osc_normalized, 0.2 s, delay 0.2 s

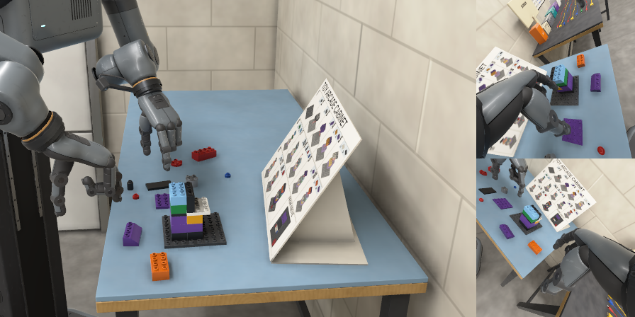R 418 -328 193, 0 0 -100, 64 76 0, 52, tips 17 0 124, 28 93 125, 6 44 75, -13 40 67. L 346 0 137, 0 0 -100, -91 43 0, 52, tips 17 0 123, 28 -93 125, 6 -44 75, -13 -40 67. Base. Camera 953 -978 617, -36 85 -39, 92 40 2

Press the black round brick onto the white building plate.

[0.000, 0.000, 0.000, 0.000, 0.000, 0.000, -0.10, 0.000, 0.000, 0.000, 0.000, 0.000, 0.000, 0.000, 0.000, 0.000, 0.000, 0.000, 0.000, -0.206, 0.117, -0.111, -0.004, -0.003, 0.140, -0.09, 0.000, 0.000, 0.000, 0.000, 0.000, 0.000, 0.000, 0.000, 0.000, 0.000, 0.000, 0.000, 0.000, 0.000, 0.000]
